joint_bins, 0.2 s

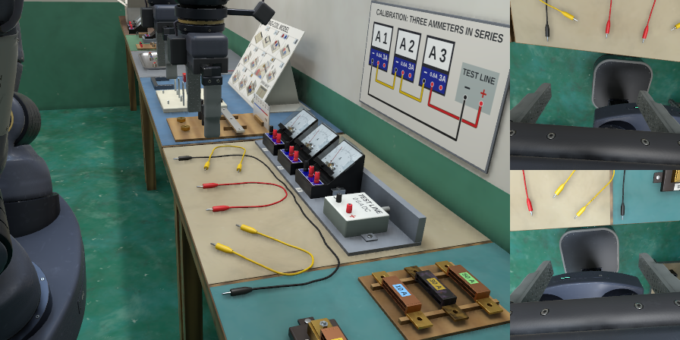R joints -11 16 31 93 -23 87 46, 373 -70 265, 0 0 -100, 0 -100 0, 110. L joints -7 1 3 97 -20 87 12, 371 252 271, 0 0 -100, 0 -100 0, 110. Torso joints 444. Base. Camera 230 -734 479, 30 87 -40, 95 -31 3

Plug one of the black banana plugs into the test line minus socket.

128 126 128 130 129 127 128 255 128 126 128 129 128 128 129 255 128 142 134 122
